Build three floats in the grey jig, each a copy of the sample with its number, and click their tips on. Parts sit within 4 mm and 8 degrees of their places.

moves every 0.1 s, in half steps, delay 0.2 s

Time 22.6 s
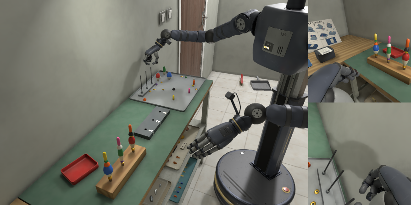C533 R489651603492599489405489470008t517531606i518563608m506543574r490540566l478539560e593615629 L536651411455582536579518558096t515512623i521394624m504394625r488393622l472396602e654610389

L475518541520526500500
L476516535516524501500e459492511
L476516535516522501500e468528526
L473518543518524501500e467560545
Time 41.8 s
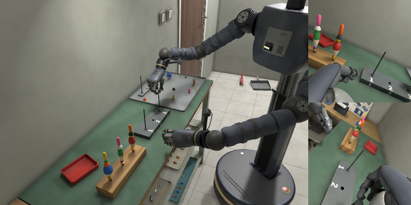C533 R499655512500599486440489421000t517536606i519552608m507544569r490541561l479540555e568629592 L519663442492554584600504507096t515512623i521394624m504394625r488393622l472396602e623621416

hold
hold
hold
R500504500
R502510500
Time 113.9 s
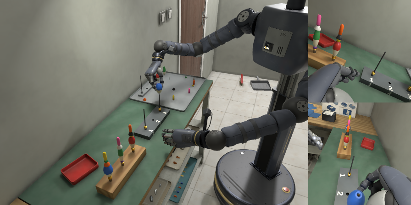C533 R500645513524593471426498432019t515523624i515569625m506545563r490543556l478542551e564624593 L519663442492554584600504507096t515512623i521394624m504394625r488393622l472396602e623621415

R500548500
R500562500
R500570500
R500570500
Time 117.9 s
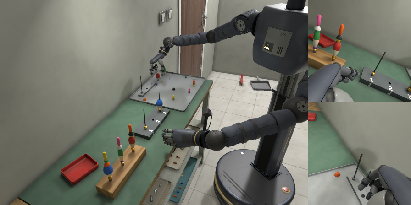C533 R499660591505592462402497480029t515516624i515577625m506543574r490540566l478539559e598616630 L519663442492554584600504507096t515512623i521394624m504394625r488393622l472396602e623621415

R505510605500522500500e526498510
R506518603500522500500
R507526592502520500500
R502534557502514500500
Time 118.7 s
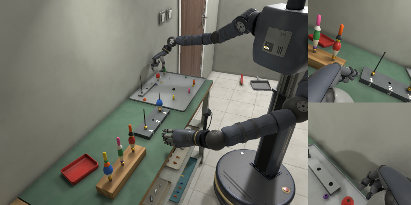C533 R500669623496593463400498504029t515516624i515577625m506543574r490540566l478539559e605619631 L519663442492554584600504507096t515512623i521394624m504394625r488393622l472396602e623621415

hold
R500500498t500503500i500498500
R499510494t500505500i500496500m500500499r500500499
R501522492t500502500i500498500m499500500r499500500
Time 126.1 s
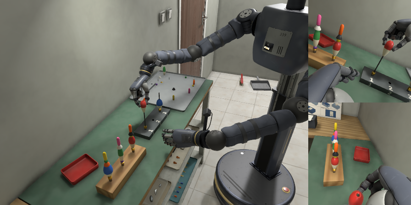C533 R480648476518593467416497446013t515528624i515567625m506545563r490542556l478542551e553617555 L519663442492554584600504507096t515512623i521394624m504394625r488393622l472396602e623621415

R500560500
R502560500
R502556500t502509498r500501500
R500544500
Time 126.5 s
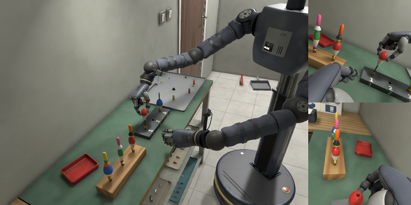C533 R480661476518593467416497446013t515528624i515567625m506545563r490542556l478542551e555621554 L519663442492554584600504507096t515512623i521394624m504394625r488393622l472396602e623621415

R500528500
hold
R500502502
hold
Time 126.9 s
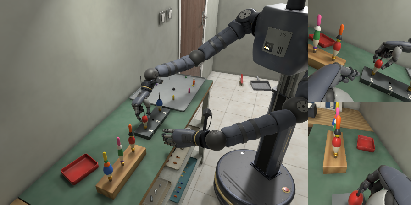C533 R480667476518593467416497446013t516527624i515567625m506545563r490543556l478542551e556622552 L519663442492554584600504507096t515512623i521394624m504394625r488393622l472396602e623621415

R500500500
Rt501507498i501494499
Rt500502500i500498500
Rt500499500i500501500
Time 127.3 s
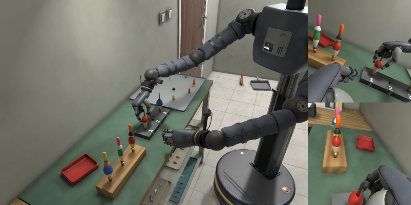C533 R480668476518593467416497446013t516528624i515567625m506545563r490543556l478542551e556622552 L519663442492554584600504507096t515512623i521394624m504394625r488393622l472396602e623621415

Rt500498500i500502500
Rt500497500i500503500
Rt500496500i500504500
Rt500493500i500504500m500499505r500499502l500498504
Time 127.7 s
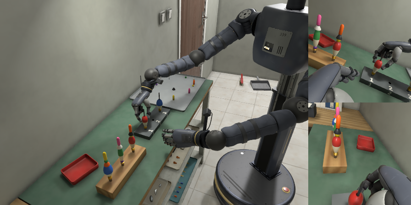C533 R480668476518593467416497446017t516525624i515570625m506545563r490543556l478542551e556622552 L519663442492554584600504507096t515512623i521394624m504394625r488393622l472396602e623621415

Ri500503500m500498507r500498506l500499503
Ri500502500m500499508r500500505l501498505
Rm500500506r500500502l500500503
R500498502m500501504r500500502l500500503
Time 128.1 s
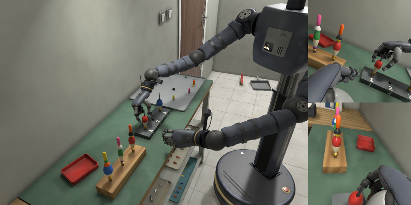C533 R480668476518593467416497446025t515519624i515574625m506543570r490541561l478540555e556622552 L519663442492554584600504507096t515512623i521394624m504394625r488393622l472396602e623621415

R497482507r500500502l500500502
R494466513r500500502
R491450518m500500501r500500502l500500501
R494444521500498500500
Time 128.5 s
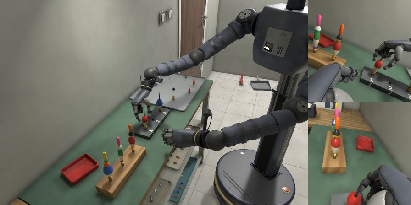C533 R480664477518593467416497446026t515518624i515575625m506544573r490541563l478540558e555622554 L519663442492554584600504507096t515512623i521394624m504394625r488393622l472396602e623621415

R505440528500492500500l501500501e488484535
R521442537502486500500r500499501
R539444548502482500500
R552446554502476502500r500499501l500499501
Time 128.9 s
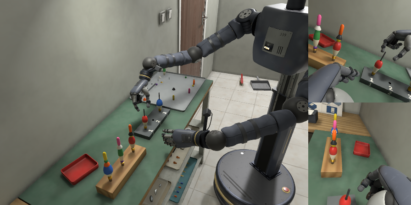C533 R481651484519593469419497442026t515518624i515575625m506543574r490541565l479540559e553619562 L519663442492554584600504507096t515512623i521394624m504394625r488393622l472396602e623621415

R556446553502474502500
R554448551502474500500
R542460539500480500500
R527474526500486500500
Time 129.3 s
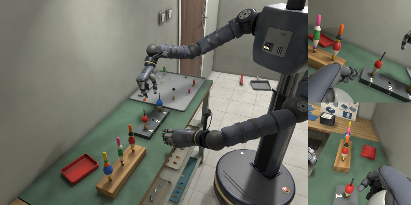C533 R493639495523594474431497428026t515518624i515575625m506543574r490540566l479539560e555619576 L519663442492554584600504507096t515512623i521394624m504394625r488393622l472396602e623621415

R514488512
hold
hold
R500500500
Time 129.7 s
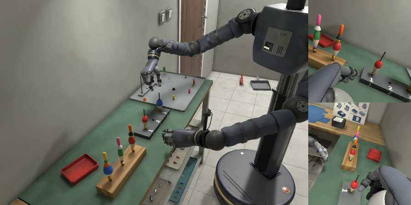C533 R496636499524594475435497424026t515518624i515575625m506543574r490540566l479539560e555619579 L519663442492554584600504507096t515512623i521394624m504394625r488393622l472396602e623621415

hold
Rt500497501i500505501
Rt500488501i500515501
Rt499478500i500523500
Rt500475498i501523498
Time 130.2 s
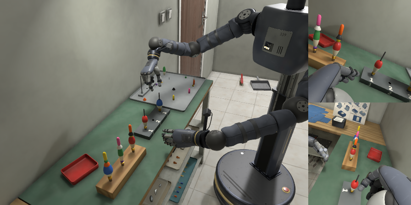C533 R496636499524594475435497424034t515514625i515582626m506543574r490540566l479539560e555619579 L519663442492554584600504507096t515512623i521394624m504394625r488393622l472396602e623621415

Rt500482497i501515497
hold
hold
hold
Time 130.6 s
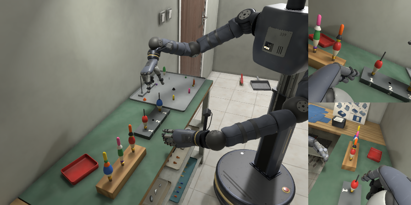C533 R496636499524594475435497424070t515489623i516605624m506543574r490540566l479539560e555619579 L519663442492554584600504507096t515512623i521394624m504394625r488393622l472396602e623621415

Rt500499500
R503500504500498500500t500510501i500496501
R511506516500494500500t500516501i499489502
R522514533500488500500t500516496i500488501
R536522554500480502500t500513490i500487495
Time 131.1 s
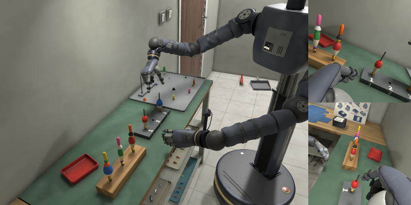C533 R497636500525594476437497423059t515498624i515600625m506543574r490540566l479539560e556619581 L519663442492554584600504507096t515512623i521394624m504394625r488393622l472396602e623621415

R545528571500474502500t501512484i500489490
R551532578500472502500t501510487i501487483
R553534580500470502500t501513492i501489487
R553534578500470502500t501510497i501490493
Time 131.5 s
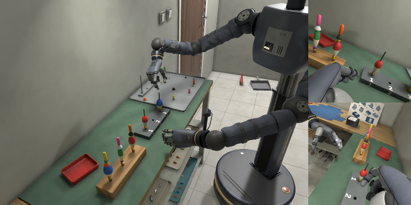C533 R507642515527594481452496413032t516515609i516581614m506543574r490540566l479539560e562622594 L519663442492554584600504507096t515512623i521394624m504394625r488393622l472396602e623621415

R553532578498470502500t501510499i501491499
R553534580500468502500t499499500i500499500
R553534580500468502500t499499500i500498499m500500498r500500498l500500498
R553534578500470502500t500498500i501495500m499500500r500500501l501500500
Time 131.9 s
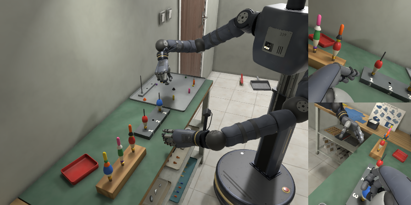C533 R519650533528595487473495404016t517526606i517570608m506543574r490540566l479539560e572622608 L519663442492554584600504507096t515512623i521394624m504394625r488393622l472396602e623621415

R553534578500470502500t501503500i501495500m500500501r500500501
R553534578501468504500t501504500m500500501l500500501
R553534580501468504500t500502499r500500499
R553534580500470502500t500501500i500499500r500501500
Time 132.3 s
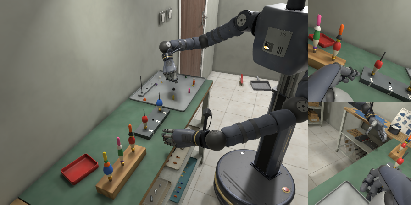C533 R530658551527596494497494400014t517526606i518566608m506543574r490540566l479539560e581618619 L519663442492554584600504507096t515512623i521394624m504394625r488393622l472396602e623621415

R553532578502470502500t500499500i500498500r500500499e534466541
R555532578502470502500t500502500i500496499m500500498r500500498l501500498
R553534578500470502500t500501500i500499500m500501500r500499500l501500500
R553536578500470502500i500501500m500500501r500500501
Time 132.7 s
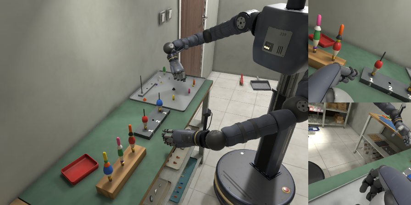C533 R542665569525597500520495402012t517527606i518564607m506543574r490540565l479539559e590611629 L519663442492554584600504507096t515512623i521394624m504394625r488393622l472396602e623621416

R553536578500472502500l500500501
R551542570502474502500
R545548559502478502500
R531546539500486502500
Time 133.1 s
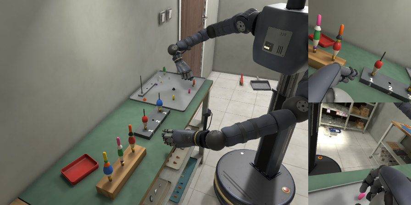C533 R554674586523597506541496409011t517528606i518565607m506543574r490540566l479539560e598607634 L519663442492554584600504507096t515512623i521394624m504394625r488393622l472396602e623621416

R518538519
R509522506502498500500
hold
hold
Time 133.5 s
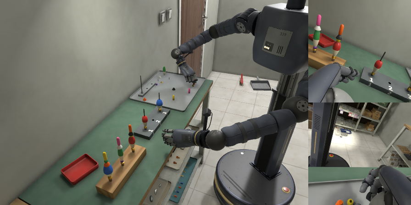C533 R559682591521597507546496412011t517528606i518565607m506543574r490540566l479539560e601609635 L519663442492554584600504507096t515512623i521394624m504394625r488393622l472396602e623621416

hold
R504512499
R506524501
R508532501
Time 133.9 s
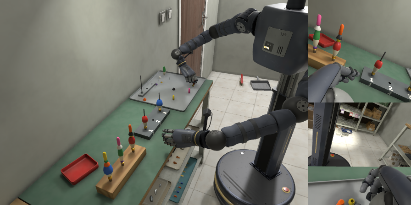C533 R559683591521597508547497412011t517528606i518565607m506543574r490540566l479539560e601610635 L519663442492554584600504507096t515512623i521394624m504394625r488393622l472396602e623621416

R508532501
R506526501
R504518501
R502510500
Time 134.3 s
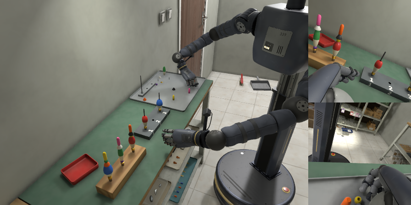C533 R560689592522597508547496412011t517528606i518565607m506543574r490540566l479539560e602613633 L519663442492554584600504507096t515512623i521394624m504394625r488393622l472396602e623621416

hold
hold
Rt500504500i500496500
Rt500505500
Ri500495500
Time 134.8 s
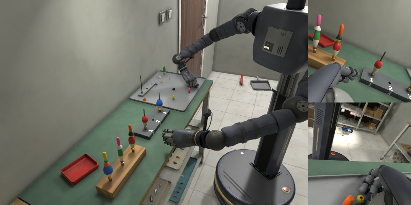C533 R561690592521597508547497412010t517528606i518564607m506543574r490540566l479539560e602614633 L519663442492554584600504507096t515512623i521394624m504394625r488393622l472396602e623621416

Ri501495500
Rt500502500i501495500
Rt500502500i501495500
Rt500500499i500499499m500500499
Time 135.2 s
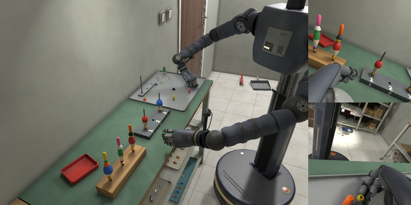C533 R561691592521597508547497412004t518533606i519559608m506543574r490540566l479539560e602614633 L519663442492554584600504507096t515512623i521394624m504394625r488393622l472396602e623621416

Rt500502499i500498498m500500497r500500497l500500498
Rl501500497
R500492500t501504499i501496499m500500497r500500497
R502484500m500500497r500500497l501500497
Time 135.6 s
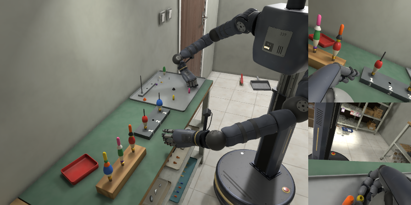C533 R561691592521597508547497412003t518533606i518558607m506543572r490540564l479539558e602614633 L519663442492554584600504507096t515512623i521394624m504394625r488393622l472396602e623621416

R502474500m500500497r500500497
R500464498i500496498m500500497r500500497l500500498
R490446488500506500500m500500497l500501498
R479430475500514500500e492470512
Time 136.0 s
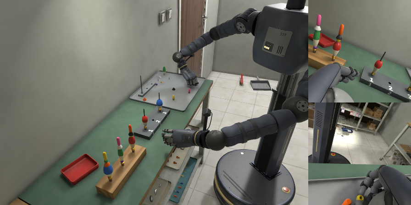C533 R561685591521597508547497412002t518534606i519558608m506544568r490540560l479539555e602610635 L519663442492554584600504507096t515512623i521394624m504394625r488393622l472396602e623621416

R464432456500520498500m500501498r500501498e478476504
R450444438500524498500m500501498l500501499
R442454429500524500500
R440464426500524500500r499501499l500501499
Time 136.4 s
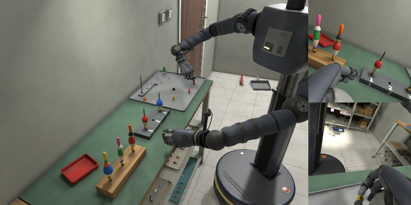C533 R553671582523597505534497406002t518534606i518558608m506544565r491541558l479540553e598606635 L519663442492554584600504507096t515512623i521394624m504394625r488393622l472396602e623621415

R439470424498524500500
R437472422498524502500
R437474420500524502500
R437476420500524500500
